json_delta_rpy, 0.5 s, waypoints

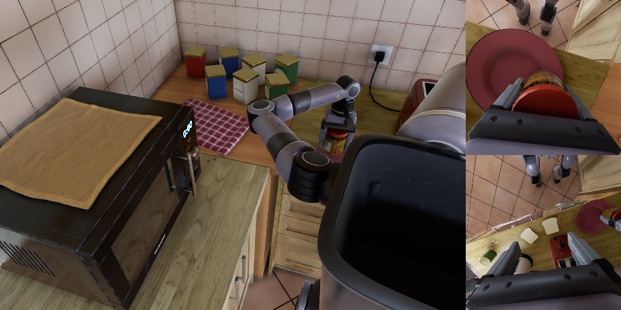R 374 -124 401, 0 0 -100, 0 100 0, 94. L 445 253 72, -17 -3 -98, -24 97 1, 77. Camera -461 181 844, 64 33 -69, 44 -90 -2

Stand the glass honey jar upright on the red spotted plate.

{"right": {"position": {"x": -0.5, "y": -0.1, "z": 0.1}}, "left": {"position": {"x": 18.6, "y": -52.7, "z": -31.1}, "rotation": {"roll": -0.3, "pitch": 0.0, "yaw": -1.4}, "grip": 0.71}}
